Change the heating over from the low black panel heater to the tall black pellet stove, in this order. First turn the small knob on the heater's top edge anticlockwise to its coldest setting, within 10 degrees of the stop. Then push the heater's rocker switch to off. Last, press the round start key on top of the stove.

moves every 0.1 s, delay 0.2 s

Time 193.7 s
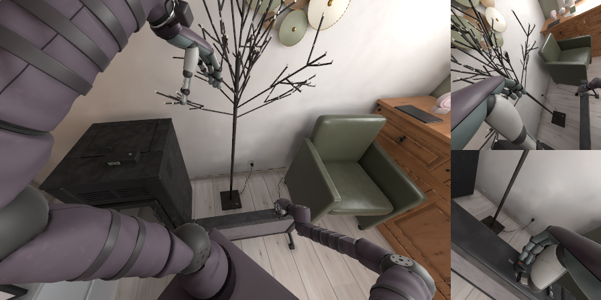C545 R588747354500600500480500598019t515525639i521559641m504559641r487557636l473561621e627637260 L484544352500600500439500420114t515524637i521391641m504391640r487390636l472389618e438540259

R511476499499495493500e500473508
R522473498497491489500e498462512
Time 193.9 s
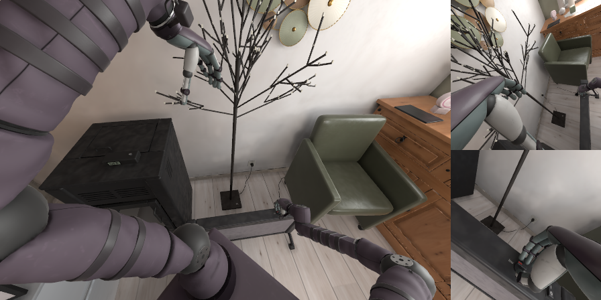C545 R588747354500600500480500598019t515526639i521559641m504559641r487559636l473562621e627636260 L484544352500600500439500420114t515524637i521391641m504391640r487390636l472389618e438540259

R534479498496488486500e493456519
R541488497495486484500e487455526 L498502498500499500500
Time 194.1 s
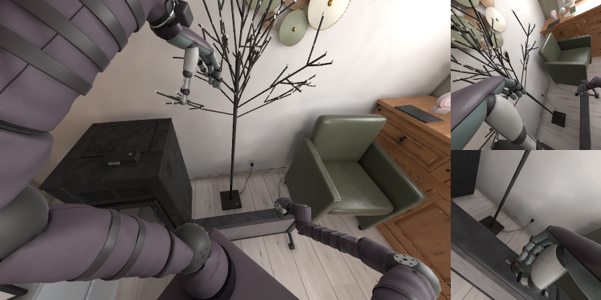C545 R589743354503600500478501597019t515526639i521559641m504559641r487559636l473562621e628633259 L484544352500600500440500420114t515524637i521391641m504391641r487390636l472389618e438540259

R546496497495486483500e484461526 L489508498500496502500
R547500498496486482500e482469526 L477515498499491504500
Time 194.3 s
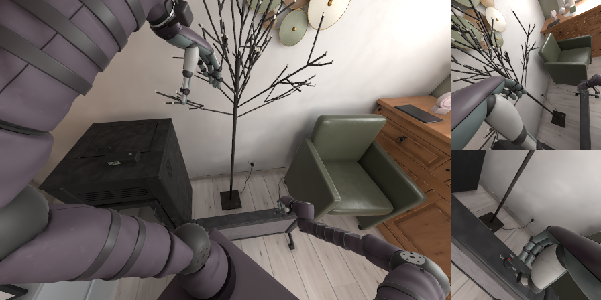C545 R594739354510599498472505596019t515526639i521559641m504559641r487559636l473562621e628627261 L484544352500600500439500420114t515524637i521391641m504391640r487390636l472389618e438540259

R542505498496488484500 L462525498498486506500
R535512498497490487500 L451532499497482508500
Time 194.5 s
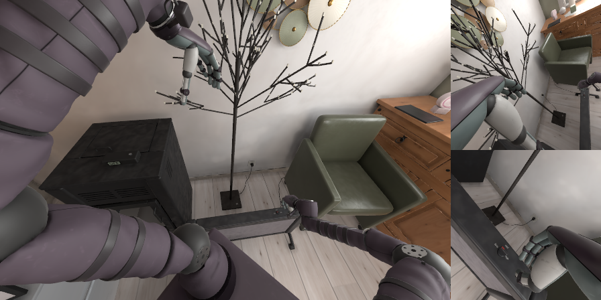C545 R602738353520598496465510593019t515526639i522559641m504559641r487559636l473562621e627620263 L483544352500600500440499420114t515524637i521391641m504391641r487390636l472389618e438540258

R523518497498493491500 L443538499497479509500
R513522497 L440539499497478509500
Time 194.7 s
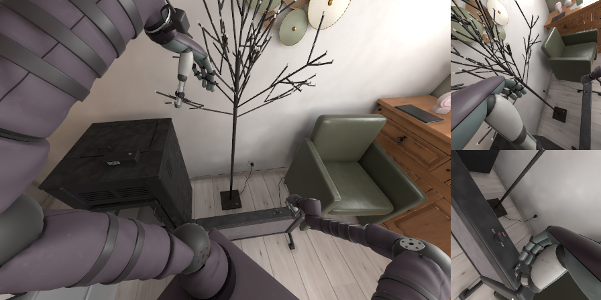C545 R610738353529596496460516590019t515526639i521559641m504559641r487559636l473562621e625616266 L478547352497600499446497416114t515524637i521391641m504391640r487390636l472389618e438540256

R506521498 L440540499497478510500
R502519498 L439540499496478510500
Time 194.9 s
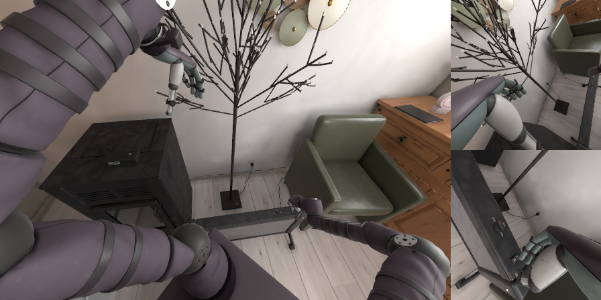C545 R615740353535594496457520588019t515526639i521559641m504559641r487559636l473562621e624617268 L469553352493600496456493411114t515524637i521391641m504391640r487390636l472389618e438541251

R500514499 L440540500496478510500
R499510498500500500500 L439540500496478510500
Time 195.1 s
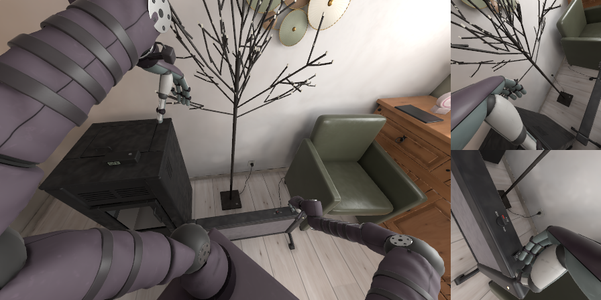C545 R616743353537593497456521587019t515526639i522559641m504559641r487559636l473562621e624620268 L459560352488599493468490406114t515524637i521391641m504391640r487390636l472389618e439542247

L439540500497478510500
R499502498 L439541499497479510500
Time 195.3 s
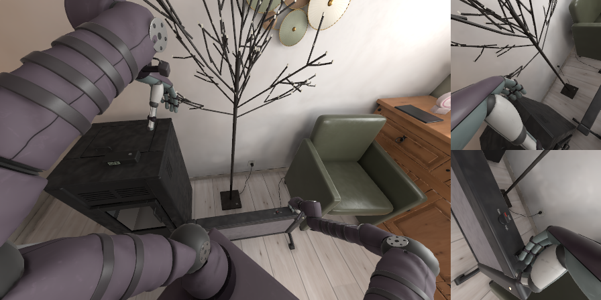C545 R616746353537593497456521587018t515526639i521558640m504559641r487559636l473562621e623622268 L449566352484598489480486403114t515524637i521391641m504391640r487390636l472389618e441542245

R500494498 L440541499498480509500
R500485498t500493501i499509501m500507500r500507500l500507500 L440542500498481509500
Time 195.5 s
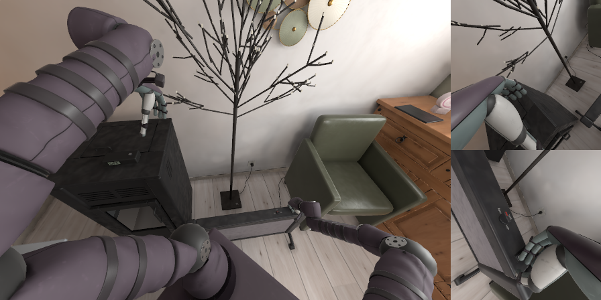C545 R616747353537593497456521587018t515526639i521558640m504559641r487559636l473562621e623623268 L439572353481597484493483402114t515524637i521391641m504391640r487390636l472389618e444541244

R500469499t500481501i499521500m500514500r500514500l500514500 L440543500498483508500
R499456499t500480500m500514499r500520500l500514501 L440544500498484507500
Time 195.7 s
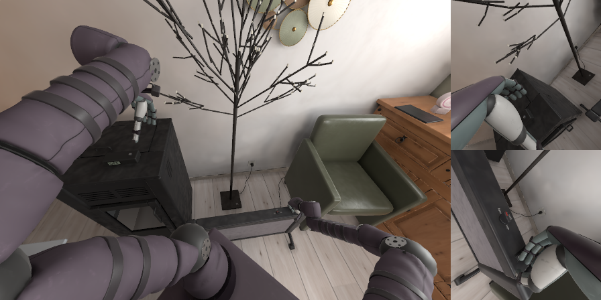C545 R616747353537593496456521587018t515526639i521558640m504559641r487559636l473562621e623623268 L430579352478596480505481402114t515524637i521391641m504391640r487390636l472389618e446540244

R499446499m500514500l500512500e488444509 L441545499498487506500
R499442498l500508499e483437509 L443545499499489505500
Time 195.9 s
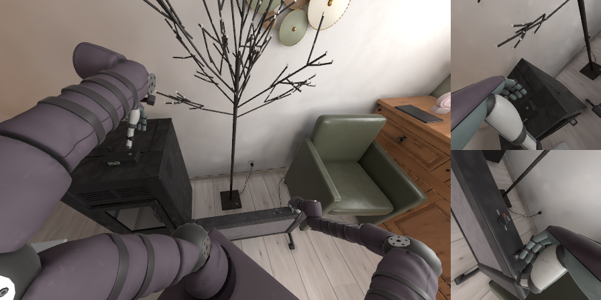C545 R616743353537593497456521587034t515518640i521568641m504566641r487566636l473569621e624619268 L420585353476594477516480403114t515524637i521391641m504391640r487390636l472389618e449539245

R500444498i501501500e480440509 L449543499499493504500
R500451497 L456538499500496503500
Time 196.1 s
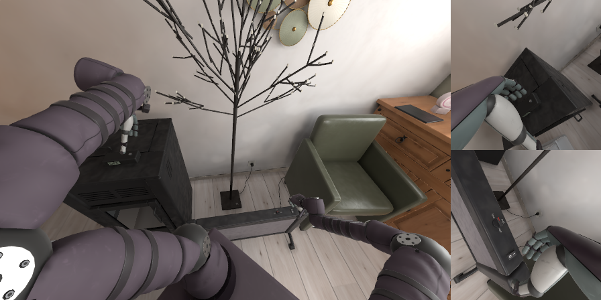C545 R616735353537593497456521587056t515506640i520579641m504575640r487579636l473577622e624611267 L410592353476593473525479405114t515524637i521391641m504391640r487390636l472389618e450537248

R500463497l500501500 L466531499500498502500
R500475498 L476523499
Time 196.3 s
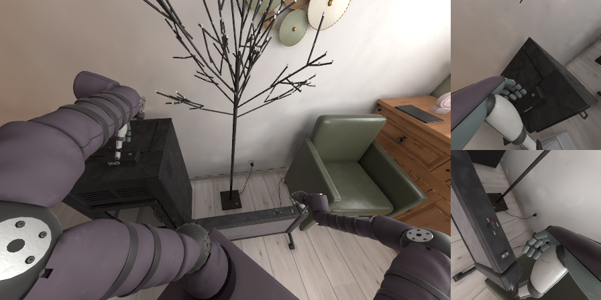C545 R616725353537593497455521587060t515505639i521579641m504579641r487580636l473582621e622602267 L401600352475592471530479407114t515524637i521391641m504391640r487390636l472389618e451536252

R500487498 L486514499
hold
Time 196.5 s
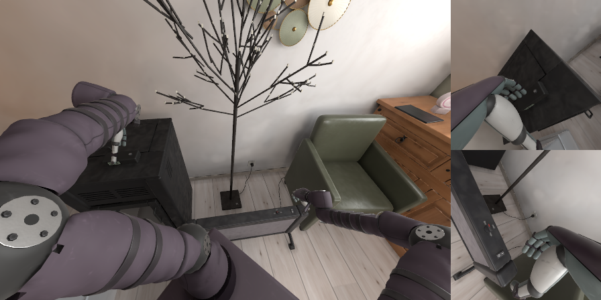C545 R616718353537593497456521587060t515504639i521579641m504579641r487580636l473582620e621594267 L395605352475592470532479407114t515524637i521391641m504391640r487390636l472389618e451535255

hold
hold
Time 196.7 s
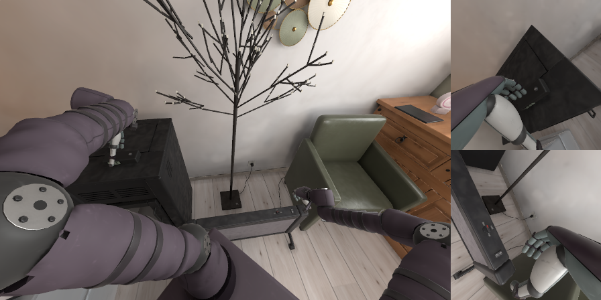C545 R616715353537593497456521587060t515504639i521579641m504579641r487580636l473583621e619591266 L392608352474592470532479408114t515524637i521391641m504391640r487390636l472389618e450535257

hold
hold
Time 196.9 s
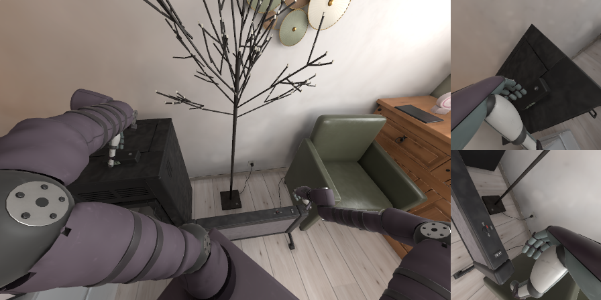C545 R616714353537593497456521587060t515504639i521579641m504579641r487580636l473583621e619591267 L391608352474592470532479408114t515524637i521391641m504391640r487390636l472389618e450535257

hold
R499503497 L501501497
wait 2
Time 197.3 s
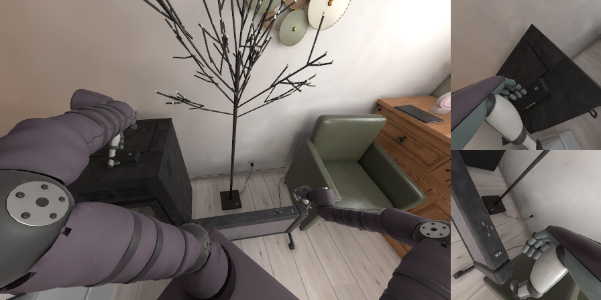C545 R616714353537593496456521587060t515504639i521579641m504579641r487580636l473583621e619591267 L391608353474592470532479408114t515524637i521391641m504391640r487390636l472389618e450535257

L500500498
hold
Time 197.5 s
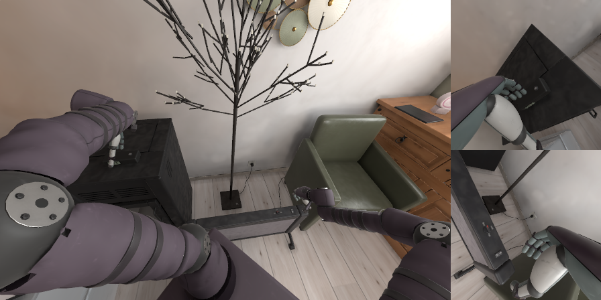C545 R616715353537593496456521587060t515504639i521579641m504579641r487580636l473583621e619591267 L392609352474592471532479408114t515524637i521391641m504391640r487390636l472389618e450535257

hold
L500501499
L502509501
L503518505
L505526508
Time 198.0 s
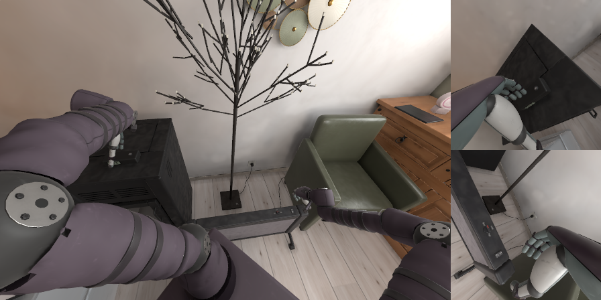C545 R616715353537593496456521587060t515504639i521579641m504579641r487580636l473583621e619591267 L391609352474592471532479408114t515524637i521391641m504391640r487390636l472389618e450535257

L505529509
L504526506
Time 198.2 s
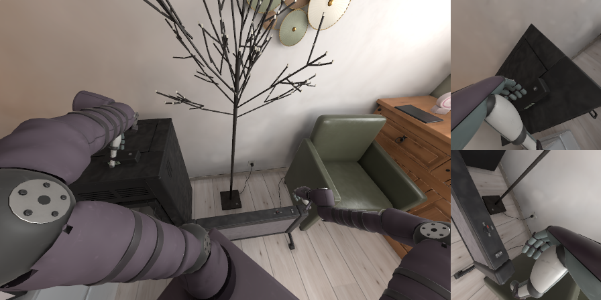C545 R616715353537593496456521587060t515504639i521579641m504579641r487580636l473583621e619591267 L392611353474592470532479408114t515524637i521391641m504391640r487390636l472389618e450535258

L502522502
L501516499
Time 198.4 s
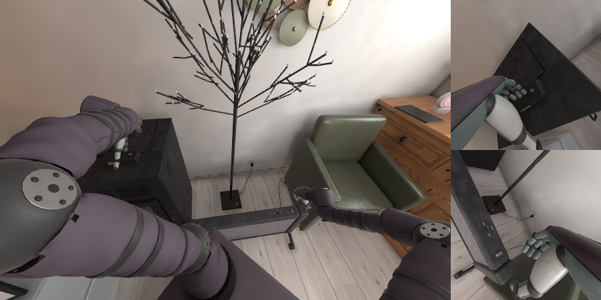C545 R616715353537593496456521587060t515504639i521579641m504579641r487580636l473583621e619591266 L393615355474592470532479408114t515524637i521391641m504391640r487390636l472389618e451534261

R500501498 L500512499
hold
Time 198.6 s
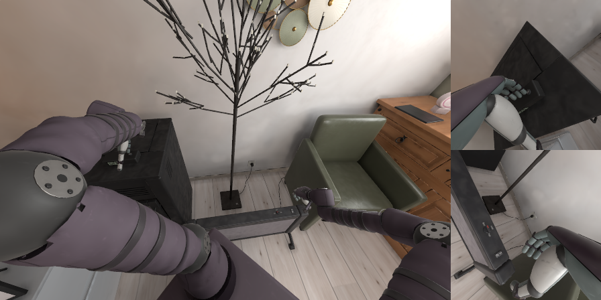C545 R616715353537593496456521587060t515504639i521579641m504579641r487580636l473583621e619591266 L393619356474592470532479408114t515524637i521391641m504391640r487390636l472389618e451534263

L500503498
L500496497
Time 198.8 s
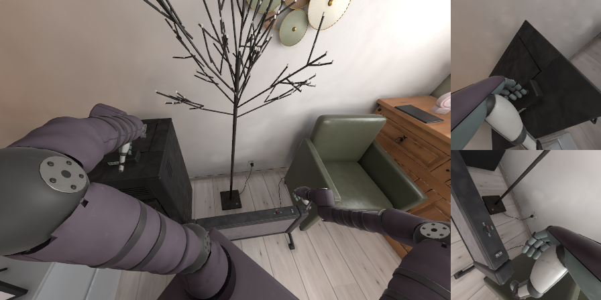C545 R616715353537593496456521587060t515504639i521579641m504579641r487580636l473583621e619591266 L393621356474592471532479408114t515524637i521391641m504391640r487390636l472389618e451534264

L500487497i501498500
L500471498
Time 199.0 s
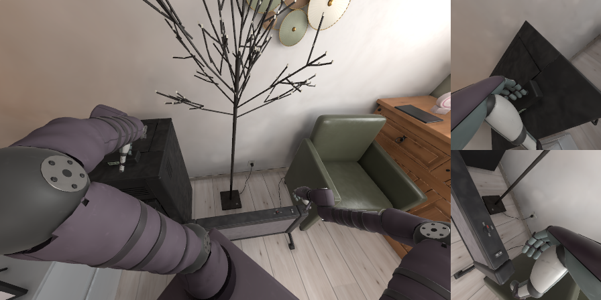C545 R616715353537593496456521587060t515504639i521579641m504579641r487580636l473583621e619591267 L393621356474592471532480407114t515524637i520392641m504391640r487390636l472389618e451534264

L500457498
L501446498
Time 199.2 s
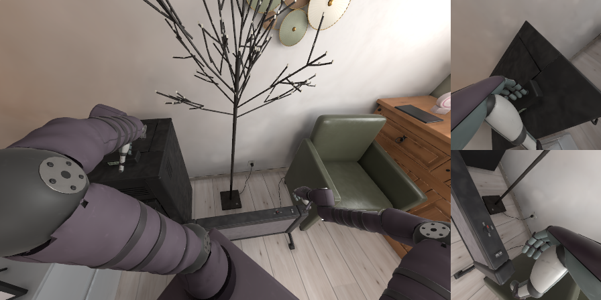C545 R616715353537593496456521587060t515504639i521579641m504579641r487580636l473583621e619591267 L393620356474592471532480407114t515524637i521391641m504391640r487390636l472389618e451534263

L501442498
L501444498
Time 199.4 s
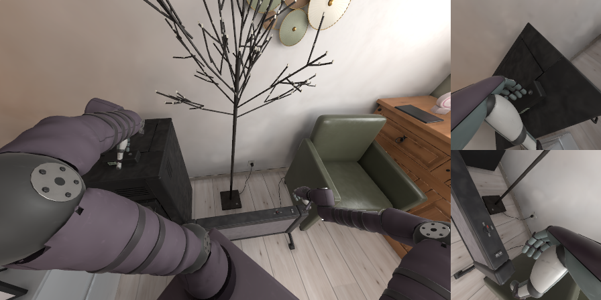C545 R616715353537593496456521587060t515504639i521579641m504579641r487580636l473583621e619591267 L393614356474592471532480407114t515525637i521390641m504391640r487390636l472389618e451534261

L500450498
L500461498
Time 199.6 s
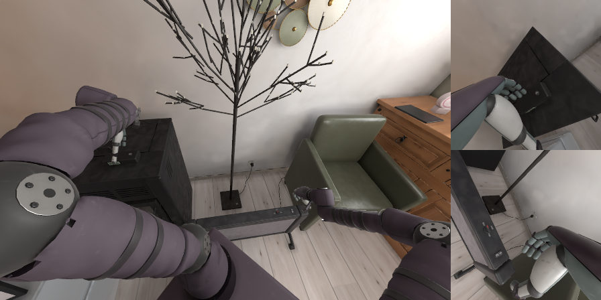C545 R616715353537593496456521587060t515504639i521579641m504579641r487580636l473583621e619591267 L393605356474592471532480407114t515525637i521390641m504391640r487390636l472389618e450535259

L501473498
L501485498
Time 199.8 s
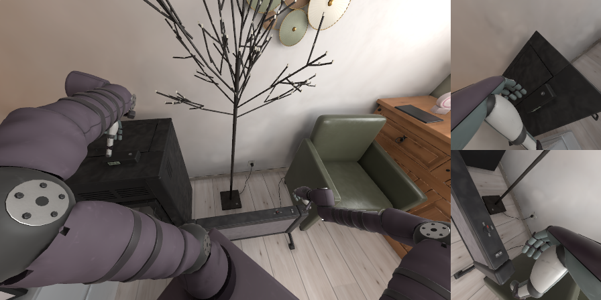C545 R616715353537593496456521587060t515504639i521579641m504579641r487580636l473583621e619591267 L393597356474592471532480407114t515525637i521390641m504391640r487390636l472389618e450535258

hold
L500498498
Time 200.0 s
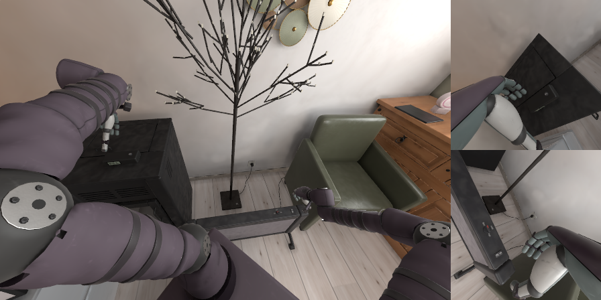C545 R616715353537593496456521587060t515504639i521579641m504579641r487580636l473583621e619591267 L393591356474592471532480407114t515525637i521390641m504391640r487390636l472389618e449535258

hold
hold
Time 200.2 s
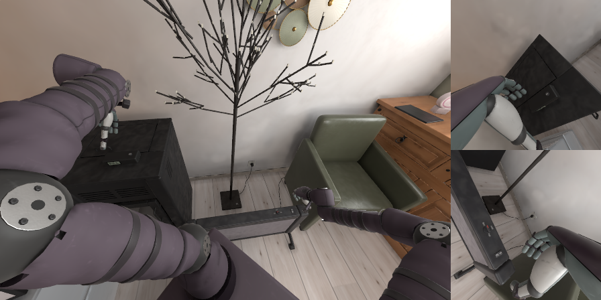C545 R616715353537593496456521587060t515504639i521579641m504579641r487580636l473583621e619591267 L393589356474592471532480407114t515525637i521390641m504391640r487390636l472389618e449535258

hold
hold
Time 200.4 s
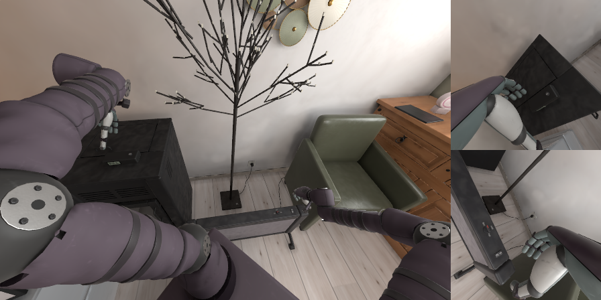C545 R616715353537593496456521587060t515504639i521579641m504579641r487580636l473583621e619591267 L393589356474592471532479407114t515525637i521390641m504391640r487390636l472389618e449535258

hold
hold
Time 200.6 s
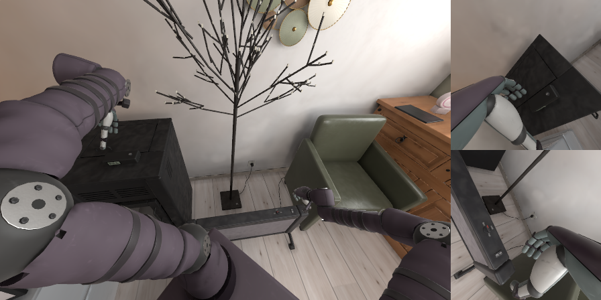C545 R616715353537593496456521587060t515504639i521579641m504579641r487580636l473583621e619591267 L393589356474592471532479408114t515525637i521390641m504391640r487390636l472389618e449535258

hold
hold
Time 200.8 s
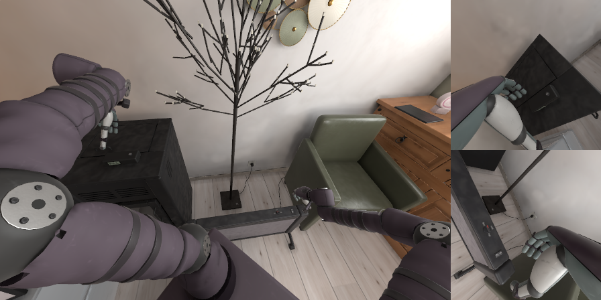C545 R616715353537593496456521587060t515504639i521579641m504579641r487580636l473583621e619591267 L393589356474592471532479408114t515525637i521390641m504391640r487390636l472389618e449535258

hold
hold
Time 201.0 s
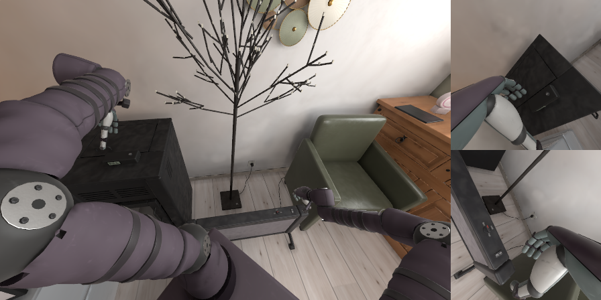C545 R616715353537593496456521587060t515504639i521579641m504579641r487580636l473583621e619591267 L393589356474592471532479408114t515525637i521390641m504391640r487390636l472389618e449535258

done
